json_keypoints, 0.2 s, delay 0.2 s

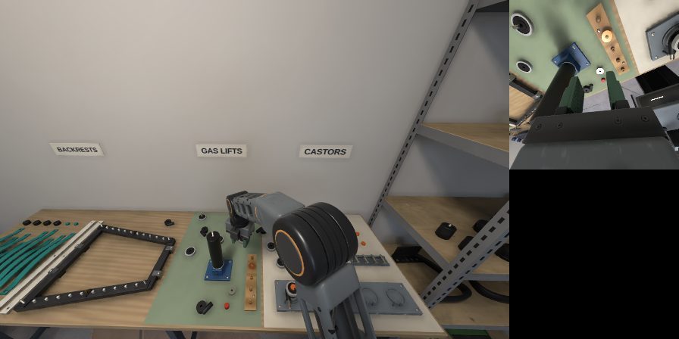R 473 232 199, 0 1 -100, -38 -92 -1, 39. Base. Camera 31 169 766, 87 2 -49, 2 -100 0
{"arm": {"points": [473.2, 231.0, 319.0, 484.6, 259.2, 199.2, 462.1, 204.9, 198.7]}, "base": [0.0, 0.0, 0.000]}

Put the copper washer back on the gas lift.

{"arm": {"points": [475.4, 200.8, 229.5, 487.0, 228.8, 109.7, 464.5, 174.4, 109.2]}}
